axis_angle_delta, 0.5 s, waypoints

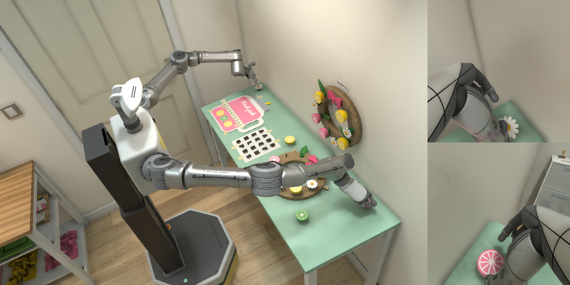R 805 -521 55, 43 5 -90, 10 -99 0, 41, tips 12 12 134, 16 90 135, 7 47 80, -11 43 71. L 815 481 90, 46 -11 -88, -24 -97 0, 21, tips 15 -24 122, 17 -77 123, 7 -47 80, -11 -43 71. Base. Camera 155 -1113 1301, 13 71 -70, 90 -37 -21

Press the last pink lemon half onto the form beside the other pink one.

right position: 0.5 0.2 -2.0; gripper: 4.0; thumb: 0.0 0.0 0.0; index: 0.0 -0.2 0.0; middle: 0.0 0.0 0.0; ring: 0.0 0.0 0.0
left position: 0.0 0.0 0.0; rotation: 0.16 0.30 -0.94 0.6; gripper: 2.1; thumb: 0.0 -0.1 0.0; index: 0.0 0.0 0.0; middle: 0.0 0.0 0.0; ring: 0.0 0.0 0.0
base: 0.0 0.0 0.0
